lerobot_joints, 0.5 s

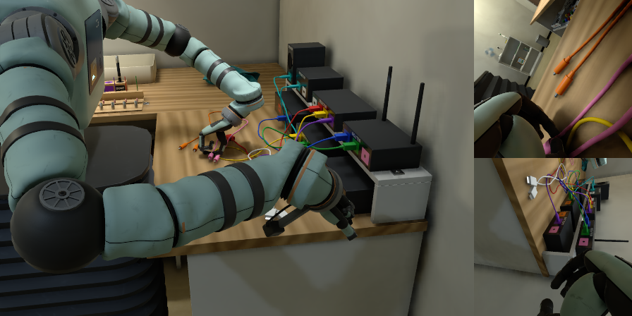R joints 20 69 -23 106 89 -43 -54, 512 -330 120, 59 -16 -79, 26 97 0, 8, tips 14 25 91, 15 54 92, 5 37 63. L joints 52 56 -74 91 142 -111 -113, 323 243 1, -12 -25 -96, 99 -9 -10, 0, tips 14 -28 90, 16 -41 91, 5 -37 58. Torso joints 265. Base. Camera 252 -894 531, 12 90 -43, 99 -14 -2
{"right_j1.pos": 19.5, "right_j2.pos": 69.1, "right_j3.pos": -22.8, "right_j4.pos": 105.9, "right_j5.pos": 88.9, "right_j6.pos": -42.5, "right_j7.pos": -53.8, "right_grip.pos": 10, "right_thumb_x.pos": 14.3, "right_thumb_y.pos": 24.9, "right_thumb_z.pos": 90.9, "right_index_x.pos": 14.8, "right_index_y.pos": 54.2, "right_index_z.pos": 91.5, "right_middle_x.pos": 5.5, "right_middle_y.pos": 36.7, "right_middle_z.pos": 62.5, "left_j1.pos": 52.4, "left_j2.pos": 56.1, "left_j3.pos": -74.0, "left_j4.pos": 91.3, "left_j5.pos": 142.2, "left_j6.pos": -110.6, "left_j7.pos": -113.4, "left_grip.pos": 0, "left_thumb_x.pos": 13.8, "left_thumb_y.pos": -28.2, "left_thumb_z.pos": 89.5, "left_index_x.pos": 16.3, "left_index_y.pos": -40.8, "left_index_z.pos": 91.0, "left_middle_x.pos": 4.9, "left_middle_y.pos": -37.1, "left_middle_z.pos": 57.7, "t1.pos": 264.7, "forward.pos": 0.0, "left.pos": 0.0, "turn_left.pos": 0.0}

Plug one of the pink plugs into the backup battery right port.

{"right_j1.pos": 19.6, "right_j2.pos": 69.1, "right_j3.pos": -22.9, "right_j4.pos": 105.9, "right_j5.pos": 88.9, "right_j6.pos": -42.6, "right_j7.pos": -53.7, "right_grip.pos": 10, "right_thumb_x.pos": 14.3, "right_thumb_y.pos": 24.1, "right_thumb_z.pos": 90.9, "right_index_x.pos": 14.8, "right_index_y.pos": 53.9, "right_index_z.pos": 91.4, "right_middle_x.pos": 5.5, "right_middle_y.pos": 35.9, "right_middle_z.pos": 62.1, "left_j1.pos": 54.6, "left_j2.pos": 58.7, "left_j3.pos": -74.1, "left_j4.pos": 95.0, "left_j5.pos": 145.4, "left_j6.pos": -111.8, "left_j7.pos": -110.7, "left_grip.pos": 0, "left_thumb_x.pos": 15.7, "left_thumb_y.pos": -35.4, "left_thumb_z.pos": 87.7, "left_index_x.pos": 18.3, "left_index_y.pos": -33.9, "left_index_z.pos": 87.3, "left_middle_x.pos": 5.0, "left_middle_y.pos": -37.2, "left_middle_z.pos": 53.2, "t1.pos": 264.8, "forward.pos": 0.0, "left.pos": 0.1, "turn_left.pos": 0.0}
